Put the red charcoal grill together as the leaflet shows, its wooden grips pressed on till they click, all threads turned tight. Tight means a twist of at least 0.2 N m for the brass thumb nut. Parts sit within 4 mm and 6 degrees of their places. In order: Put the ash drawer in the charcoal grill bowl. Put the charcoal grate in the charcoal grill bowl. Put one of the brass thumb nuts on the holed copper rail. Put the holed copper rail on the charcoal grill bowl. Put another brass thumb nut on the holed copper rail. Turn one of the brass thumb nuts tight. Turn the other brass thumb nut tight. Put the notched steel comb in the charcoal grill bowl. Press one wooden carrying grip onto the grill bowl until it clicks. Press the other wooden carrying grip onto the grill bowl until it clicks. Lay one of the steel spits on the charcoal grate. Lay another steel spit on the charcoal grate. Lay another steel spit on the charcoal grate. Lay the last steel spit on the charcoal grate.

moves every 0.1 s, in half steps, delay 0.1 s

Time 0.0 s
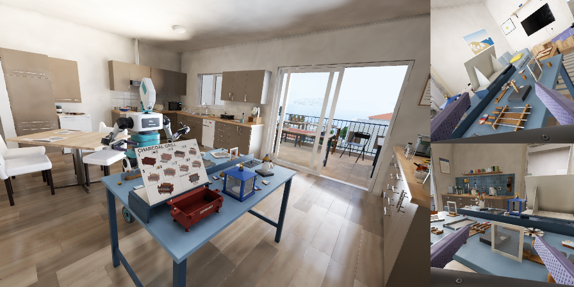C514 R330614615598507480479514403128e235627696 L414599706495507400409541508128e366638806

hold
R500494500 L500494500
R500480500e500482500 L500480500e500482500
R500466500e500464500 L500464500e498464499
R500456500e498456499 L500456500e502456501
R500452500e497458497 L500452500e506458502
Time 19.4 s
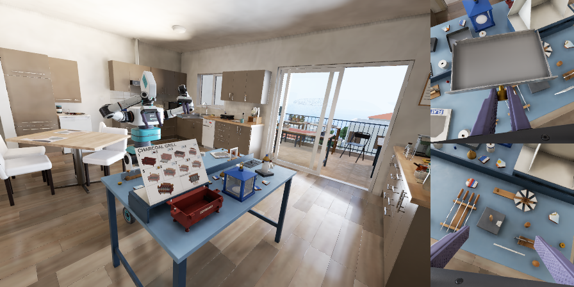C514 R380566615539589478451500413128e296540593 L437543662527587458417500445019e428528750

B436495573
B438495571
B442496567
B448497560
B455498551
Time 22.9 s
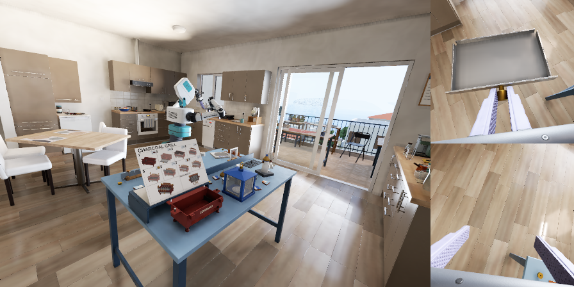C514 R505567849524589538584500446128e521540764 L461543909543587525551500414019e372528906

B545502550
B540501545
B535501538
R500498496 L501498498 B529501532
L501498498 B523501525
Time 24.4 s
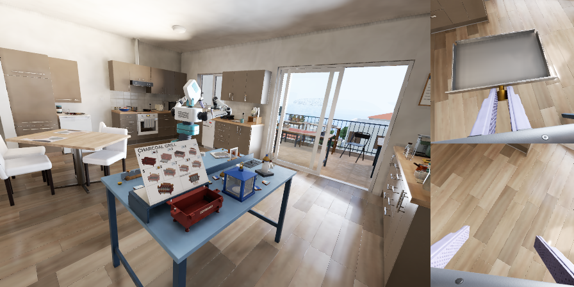C514 R514566902517589542592500462128e546540822 L461542954538587532565500424019e377528937

R502502501 B536499459
R503502499 L502500501 B540499454
B544498450
B549497446
B552497441
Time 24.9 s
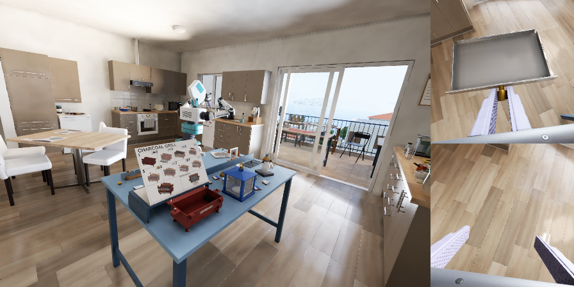C514 R539566902524589538584500446128e557540816 L496542962543587525551500414019e412528961

B555497437
L503498499 B558497434
B562496431
B564496428
B566495426
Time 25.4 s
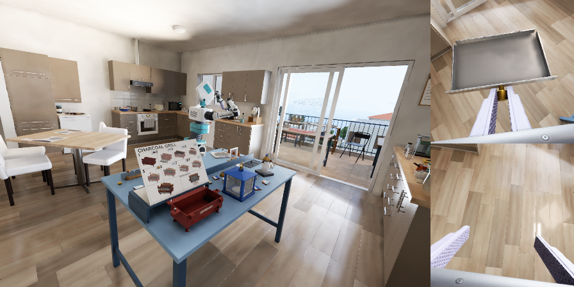C514 R571566895532589532570500429128e568540808 L542542963548587515530500405019e455528980

B568495423
B570495421
R501500498 B571495420
L501498498 B571494420
B572494419
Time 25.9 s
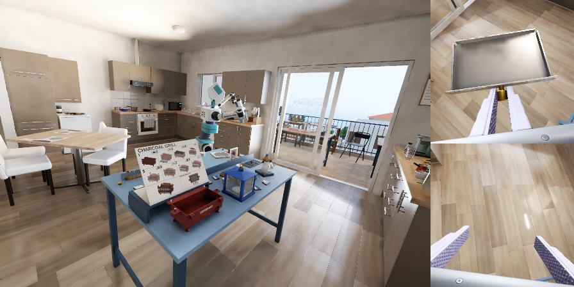C514 R609566874540589521546500411128e581540793 L602542948550587500500500400019e524528990

L500498496501502498500 B572495418
B572495418
B572495419
R499500497 B571495420
B569495422
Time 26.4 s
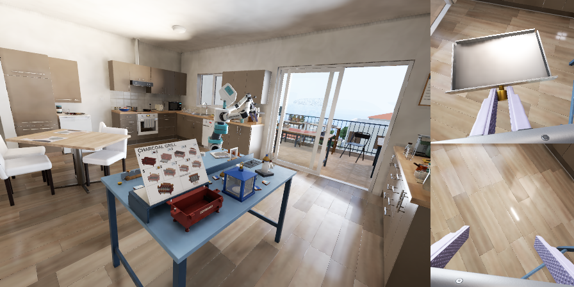C514 R641566842545589507516500401128e588540773 L658543914547587484468500405019e597528978

B568495423
B566495425
B564495428
B561496431
L497496501 B558497434
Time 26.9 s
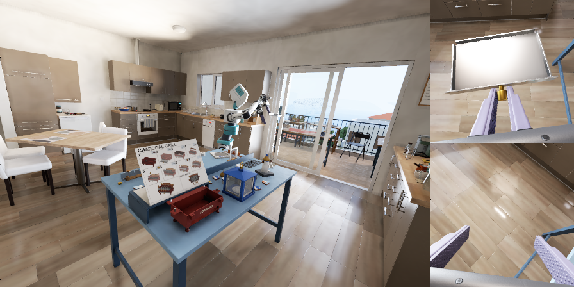C514 R660566804545589494486500401128e590540754 L697543868540587471441500419019e658528947

B555497438
B552497441
B549498445
B545498450
L499498502 B540498455
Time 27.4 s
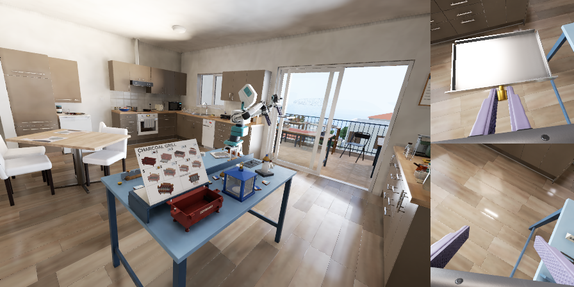C514 R667566770542589483463500407128e586540738 L718542824532587462424500435019e698528910

R499498502 B536499459
B532499464
L499498502498498499500 B527499470
R499500502 L499498502 B522499475
B517500480
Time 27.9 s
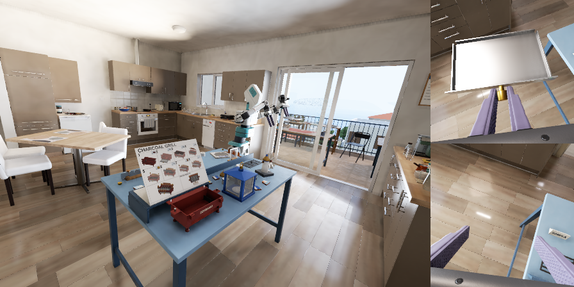C514 R667566748539589477449500414128e583540729 L726543793526587458415500447019e719528882

B512500486
R501500503 L500498504 B507500492
hold
hold
hold
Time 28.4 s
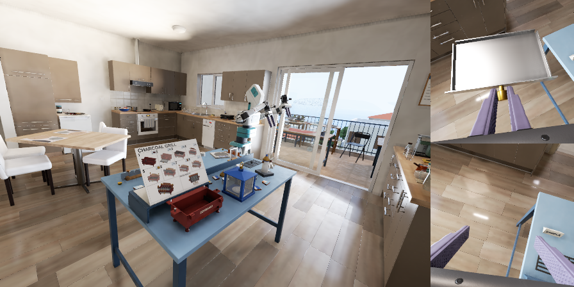C514 R666567742538589475445500416128e581540726 L727543784525587456413500451019e725528873

hold
hold
R484518485502502501494
R465536468501502503486
R450552451503504503500
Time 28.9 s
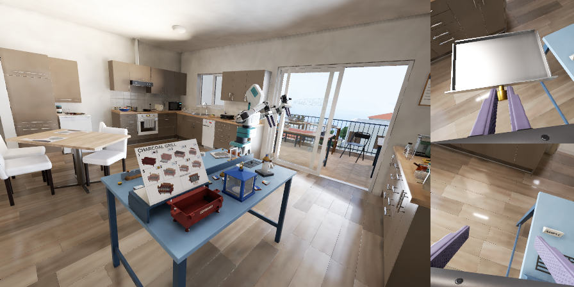C514 R665568741537589476445500417128e580541726 L727543785525587456413500451019e725528873

R442562444503506503476
R439566442502506505500
R437566442502504505491
R437566440503504503500
R437568442505506504491
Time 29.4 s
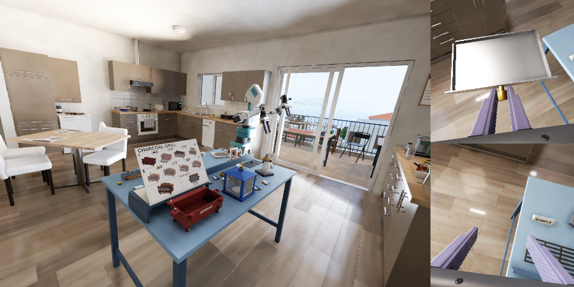C514 R649585725533591476441500419095e559552726 L727542785524587456413500451019e725528873

R437566442504506506500
R439566440502506505491
R439566440502506505500
R437566440502506505491
R437566442502506505500
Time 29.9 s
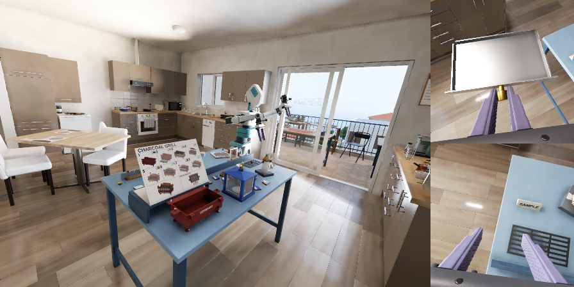C514 R632604709528594478437501422077e541558733 L727542785524587456413500451019e725528873

R439566442503506503491
R439564440503506503500
R437564440502506505491
R439566440502506505500
R442562444503506503496
